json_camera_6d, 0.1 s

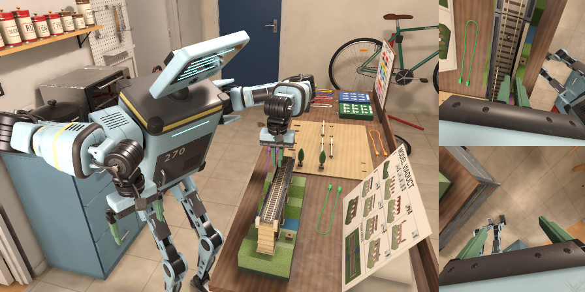R -206 210 828, 5 87 48, -74 36 -57, 110. L 202 57 1121, 8 88 47, -94 -9 32, 10. Base. Camera 788, -5 -88 -48
{"right": {"position": [-0.206, 0.210, 0.828], "rotation": [0.671, 0.331, -0.663, -0.740, 0.355, -0.571], "gripper": 0.110}, "left": {"position": [0.202, 0.057, 1.121], "rotation": [-0.325, 0.466, -0.823, -0.943, -0.090, 0.322], "gripper": 0.010}, "base": [0.000, 0.000, 0.000]}

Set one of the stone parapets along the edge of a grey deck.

{"right": {"position": [-0.206, 0.210, 0.829], "rotation": [0.671, 0.331, -0.663, -0.740, 0.355, -0.571], "gripper": 0.110}, "left": {"position": [0.202, 0.057, 1.121], "rotation": [-0.325, 0.462, -0.825, -0.943, -0.088, 0.322], "gripper": 0.015}, "base": [0.000, 0.000, 0.000]}
